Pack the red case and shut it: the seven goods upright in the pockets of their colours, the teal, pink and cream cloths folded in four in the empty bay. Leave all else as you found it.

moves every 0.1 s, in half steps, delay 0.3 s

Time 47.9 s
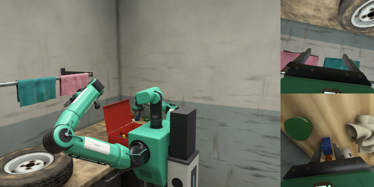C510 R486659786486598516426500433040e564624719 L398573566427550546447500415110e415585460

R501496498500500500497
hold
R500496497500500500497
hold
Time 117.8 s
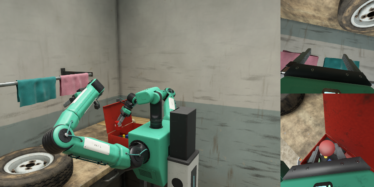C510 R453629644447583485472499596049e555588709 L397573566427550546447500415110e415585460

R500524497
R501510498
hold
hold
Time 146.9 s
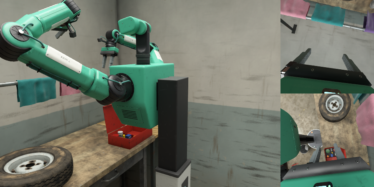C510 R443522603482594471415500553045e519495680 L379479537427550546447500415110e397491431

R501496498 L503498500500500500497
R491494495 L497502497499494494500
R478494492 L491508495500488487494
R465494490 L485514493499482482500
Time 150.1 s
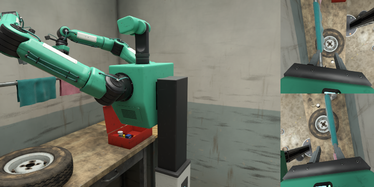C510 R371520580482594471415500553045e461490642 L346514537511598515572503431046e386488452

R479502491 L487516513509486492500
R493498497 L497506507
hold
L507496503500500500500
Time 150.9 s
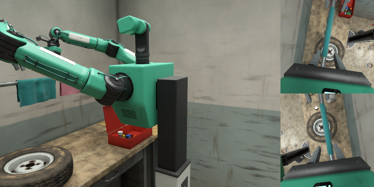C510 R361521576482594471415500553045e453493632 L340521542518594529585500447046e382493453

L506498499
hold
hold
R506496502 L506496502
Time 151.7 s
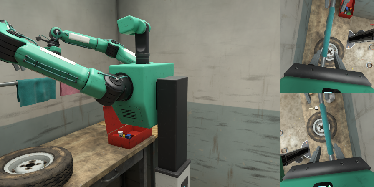C510 R361521576482594471415500553045e453493632 L340521542518594529585500447046e382494453

R507520508 L502520504
R509544515 L499544507
R506562518 L495560509
R506566515e498526522 L497564507e490520497
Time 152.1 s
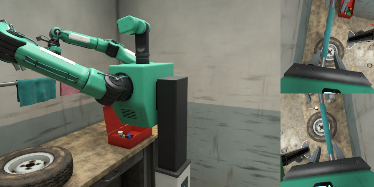C510 R361521576482594471415500553045e453492633 L340521543518594529585500447046e382493453

R507560508 L502560504
R507548501 L504546501
R507536498 L506534499
R504524501 L506524499
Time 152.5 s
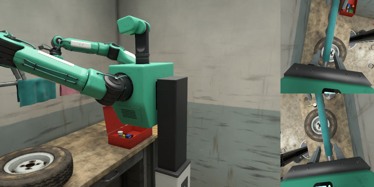C510 R362535580482594471415500553045e454497639 L339535544519594529584499446046e380498452

L504510501
hold
R504498501
hold
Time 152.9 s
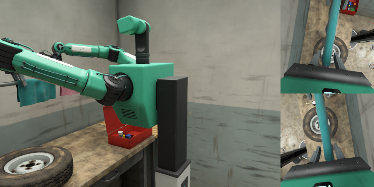C510 R362543579482594471415500553045e454501641 L339542544519594529585500447046e379501450

hold
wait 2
L503498500
L502498501
R503498500
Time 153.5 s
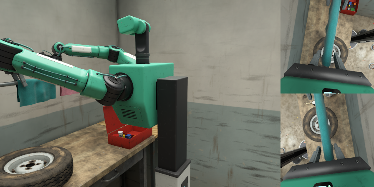C510 R362543580482594471415500553045e454501641 L339542544519594529584500447046e379501450

hold
R504498501
hold
R503498503500500500497 L504498501502500501497
hold
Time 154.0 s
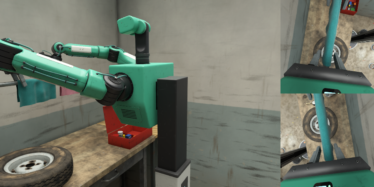C510 R362543579482594471415500553045e453501641 L339543544519594529584500446046e379501450

R502498501500500500497 L503498500500500500497
hold
R504498501500500500497 L504498501499500502497
hold
R506498502500500500497 L504496501500500500497
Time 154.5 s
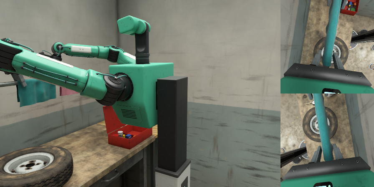C510 R361543580482594471415500553039e453501641 L339543544518594529584500446040e379502450

R504498501
R504498501500500500497 L504498501500500500497
hold
R504498501500500500497 L504498501500500500497
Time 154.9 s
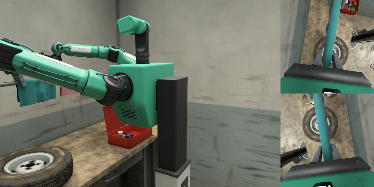C510 R361543580482594471415500553033e453501641 L338543544518594529584500446034e379501450

hold
R504494501499500502497 L504494501500500500497
R503492500 L503492500
R503492500500500500497 L502490501500500500497
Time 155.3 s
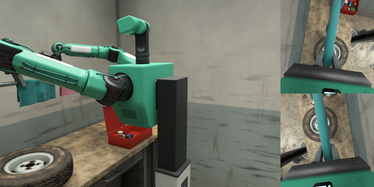C510 R361543580482594471415500553027e453501641 L338543544518594529584500446028e379501450

R504490501 L503488503
R504486501 L502484501
R504484501 L502482501
R504486501 L503482503
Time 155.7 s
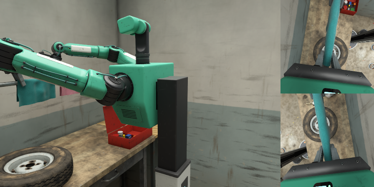C510 R361542580482594471415500553024e453501641 L339542544519594529584500446024e379501450

R504488501 L503484503
R504486501 L503484503
R506484502 L503484503
R506482502 L503484503
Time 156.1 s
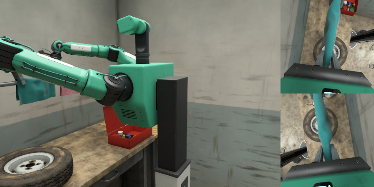C510 R361540580482594471415500553024e453500640 L339540544519594529584499446024e379501450

R504488501 L503486503
R504492501
R504494501
L502492501
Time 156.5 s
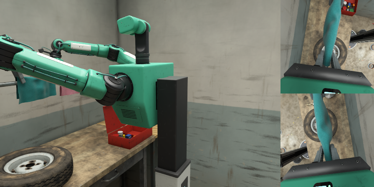C510 R361537580482594471415500553024e453499640 L339538544519594528584499446024e379500451

hold
hold
hold
hold
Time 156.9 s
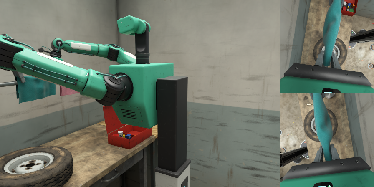C510 R361537580482594471415500553024e453499640 L339537544519594529584499446024e379500451

hold
hold
hold
hold
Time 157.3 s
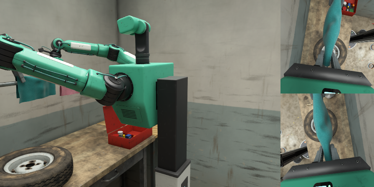C510 R361537580482594471415500553024e453499639 L339537544519594529584499446024e380500451

hold
hold
R504494501 L503492503
R504490501 L503488503
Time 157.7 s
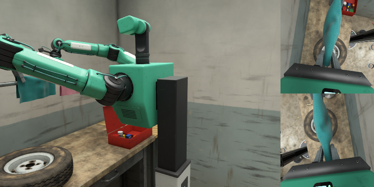C510 R361537580482594471415500553024e453499639 L339537544519594529584499446024e380500451

R504488501 L502486501
R506488502 L502484501
R506488502 L503488503
R504486501 L503490503500498503497e502492507
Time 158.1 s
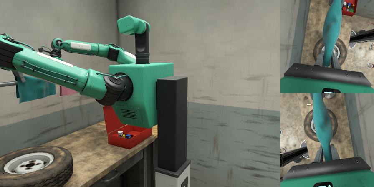C510 R361536580482594471415500553024e453499639 L339537544519594528584499446024e380500451

R504486501 L504490501e502490507
R504492501500500500497 L504490501
R504494501 L503492500500500500497
R504494501 L503490500
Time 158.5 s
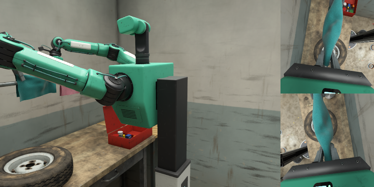C510 R361534580482594471415500553022e454498639 L338535544518594529585500447022e380498451

R504492501500500500497 L504490501500500500497
R504490501 L506490502
R504490501500500500497 L506488499500502500497
R504490501 L506488499
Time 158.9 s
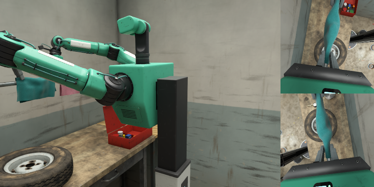C510 R361533580482594471415500553019e454497639 L338533544518594529585500447017e380498452

R504490501502500501497 L504488501
R504490501 L503490503
R504494501500500500497 L504492501
hold
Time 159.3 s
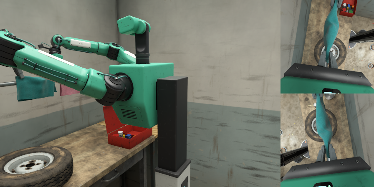C510 R361531580482594471415500553014e454497638 L339531544518594529584500446012e381497452

R504498501499500502497
hold
hold
hold
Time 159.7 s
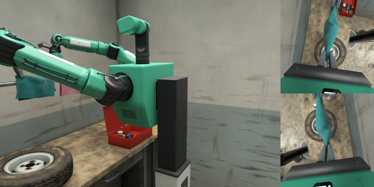C510 R361530580482594471415500553005e454496637 L339530544518594529584500446012e381497452

hold
R504498501500500500508
hold
hold
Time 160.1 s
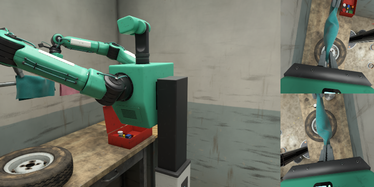C510 R361530580481594471415500553002e454496638 L339530544518594529584500446012e381497452

hold
hold
hold
hold
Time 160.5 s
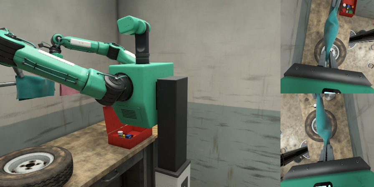C510 R361530580482594471415500553003e454496638 L339530544518594529584500446012e381497452

hold
hold
hold
hold
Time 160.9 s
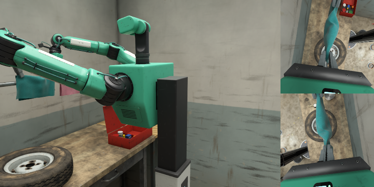C510 R361530580482594471415500553003e454496638 L339530544518594529584500446012e381497452

hold
hold
R504494501500500500492 L504494501502500501495
R504490501 L504488501
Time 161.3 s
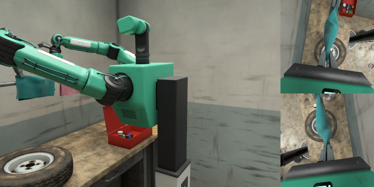C510 R361530580482594471415500553003e454496638 L339530544518594529584500446012e381497452

R506484499 L504482501
R506478499 L504476501
R504470501 L504472501498500499497
R504466501 L504468501498500499497
R504466501 L504466501499498502497
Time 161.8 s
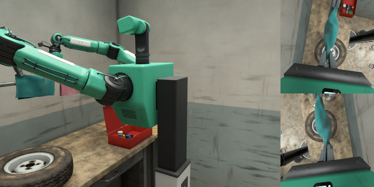C510 R361529580482594471415500553002e454496637 L338529544518594530584501446010e381496452

R504468501 L506468499499500502497
R504472501 L504472501502500501497
R506480499 L504478501500500500497
R504488501 L504486501500500500497
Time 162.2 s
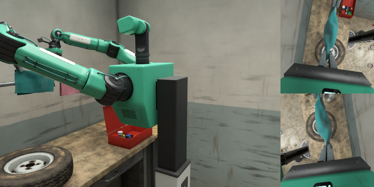C510 R361523580482594471415500553002e454493635 L338523544519594529585500447010e381494454

L504494501500500500497
L504498501500500500497
L504498501500500500497
L504498501500500500497
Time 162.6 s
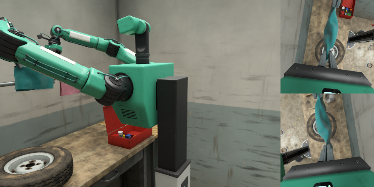C510 R361518580482594471415500553002e454492633 L339518544518594529585500447010e382492455

L504498501500500500497
L504498501500500500497
R504496501 L504494501500500500497
R506482499 L506480499500500500497e502490510
R507464501 L507464498e506484512
R514446501 L514446496499500502497e507478516
R525438497500502500500 L523438493e510478513
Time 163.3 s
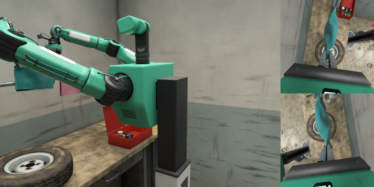C510 R361518580482594471415500553002e454492633 L338518544518594529585500447010e382493456

R549454493 L546454491500500500497e512486492
R570478490 L568478488e515496469
R581492488 L583494487e515502459
R584500488e543484545 L584500488500500500497e515506459
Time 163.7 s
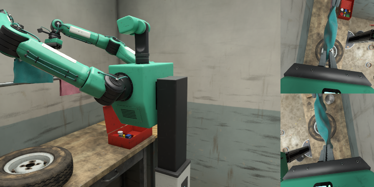C510 R363508580482594471416500554002e455487630 L340508543518594529585500447010e384488457

R584504488e544486541 L584504488500500500497e515508463
R584506488 L583506487500502500497e513508464
R582512491 L580512490500502500497e512508469
R578520496 L578520496501500498497e509510473
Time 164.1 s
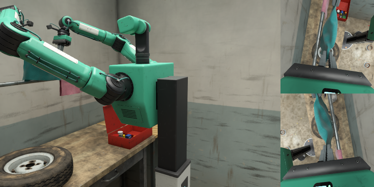C510 R379505577481594471416499554002e465482640 L356505540518594529585501447010e388488448

R572534504 L572534507500500497497e505512481
R562546512 L563546515498500499497
R549560522 L548558521500500500497
R538566526 L537564525500500500497
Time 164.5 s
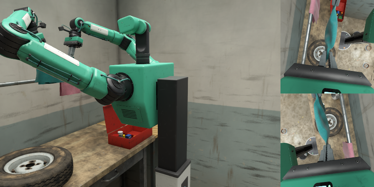C510 R396509575481594471416500554002e475481650 L373509538518594529585501447010e391490440

R531570528 L530570527500500500497e489510507
R529570528 L529570528500500500497e488506511
R530570527 L531568528e486506514
R531568528 L531568528e485506519
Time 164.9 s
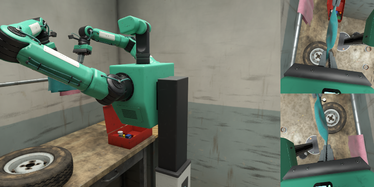C510 R407521579481594471416500554002e482486660 L384521542518594529585501447010e391493438

R531568528 L529570528500500500497e482506522
R530568529 L529568528500500500497e483506525
R529570528 L529568528500500500497e482506529
R530570527 L529570528e481504533
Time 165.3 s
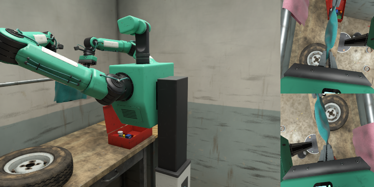C510 R413537585482594471416500554002e487493668 L389537548518594529585500447010e388494440

R530570527 L529568528500500500497e480502538
R529570528 L529568528500500500497e478504536
R527570527 L527570527502500501497e479506542
R527570524 L524570524502500501497e480506543
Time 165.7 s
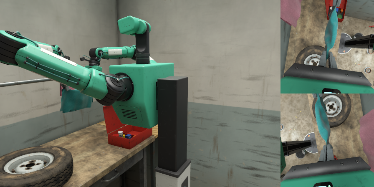C510 R418551591482594471416500554002e492500675 L394551554518594529585500447010e384495446

R524570522 L521570522e480508543
R518566519 L518566519500500500497e479512545
R513562516 L514562514500500500497e480514538
R511558512 L510558510500500500497e482514535
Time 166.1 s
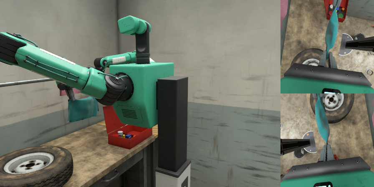C510 R424569597482594471416500554002e497508681 L400569561518594529584500446010e380496455

R509558508 L508558509500500500497e484516533
R507558508 L507558508500500500497
R505558509 L504558508500500500497e477542525
R505556509 L504558508502500501497e475550521
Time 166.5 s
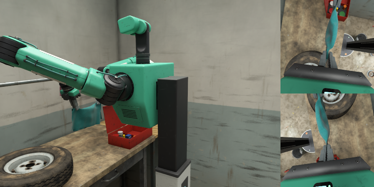C510 R426581601482594471416500554002e500515684 L403581564518594529584500446010e376498463

R505556507 L504558508502498501497
R505558507e493526502 L505558507e481544526
R507558508 L505558507500500500497e479556519
R504556508 L505556507
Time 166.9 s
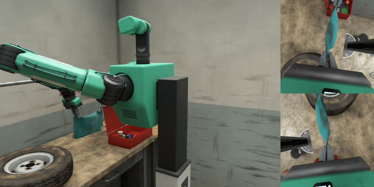C510 R427595603482594471416500554002e499522685 L404595566518594528584500446010e372506469

R504558508 L505558507500500500497
R507558508 L504558508500500500497
R507558508 L504558508500500500497e488556518
R505558507 L507558508502500501497e489566514
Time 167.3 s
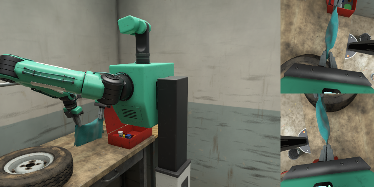C510 R428609605482594471416500554002e498528686 L404609568518594529585500447010e368515474

R505558507 L505558507502500501497e492552522
R505554507 L505554507500500500497
R505544507 L503544505500500500497
R505530504500498500500e494514498 L505530504500500500497
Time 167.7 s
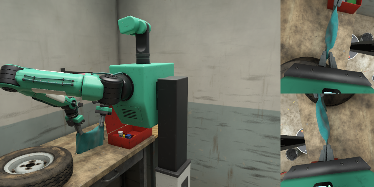C510 R428623607482594471416500554002e497536686 L405623570518594529584500446010e365526478

R503512500e494504498 L503514500
R501502498e493500497 L501502498502500501497
L501498498502500501497
hold
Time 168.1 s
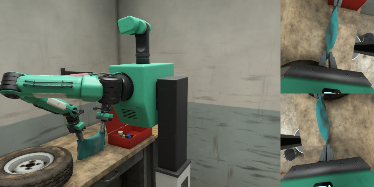C510 R429632609482594471416500554002e497541686 L406632572519594529584500446010e364533483

hold
hold
hold
hold
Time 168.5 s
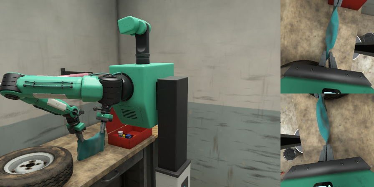C510 R429633609482594471415500553002e496541686 L406633572518594529584500446010e364533483

hold
R501500496 L501500496
hold
hold
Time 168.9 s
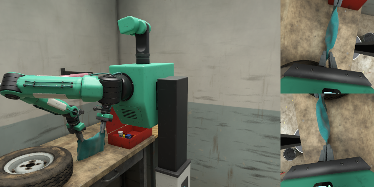C510 R429633609482594471415500553002e496541686 L406633572518594529584500446010e364533483

R501498498 L501498498
hold
L501500498
R505510497 L505510497
R511520493 L511520493497498500500
R521524486502500501500 L521524486499498502500e498530499
